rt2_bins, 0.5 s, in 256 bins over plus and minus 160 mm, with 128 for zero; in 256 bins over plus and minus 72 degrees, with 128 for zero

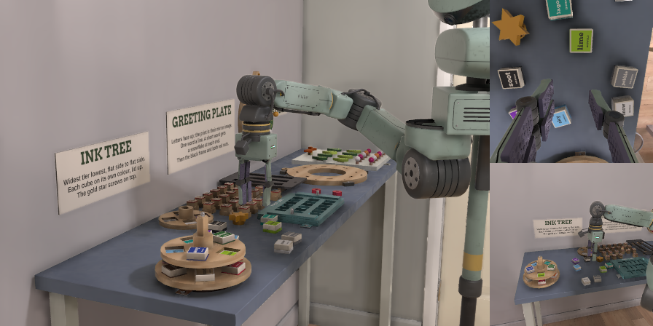R 617 -51 99, 1 1 -100, -94 34 0, 42. Camera 445 1316 450, 14 -97 -19, -99 -14 0

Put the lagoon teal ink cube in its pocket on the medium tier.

0 115 52 115 128 128 139 167
